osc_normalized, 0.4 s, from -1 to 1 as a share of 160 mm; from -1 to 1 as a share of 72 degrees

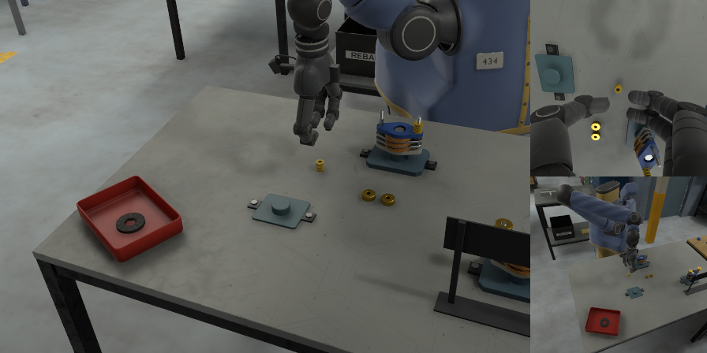R 445 -571 89, 0 2 -100, -81 58 1, 25, tips 0 -25 159, 15 23 160, -15 23 160. Base. Camera 1473 -819 773, -80 10 -59, 19 98 -8

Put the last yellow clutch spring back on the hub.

[-0.005, -0.008, -0.293, 0.000, 0.000, 0.000, 0.67, 0.000, 0.000, 0.000, 0.000, 0.000, 0.000, 0.000, 0.000, 0.000, 0.000, 0.000, 0.000]
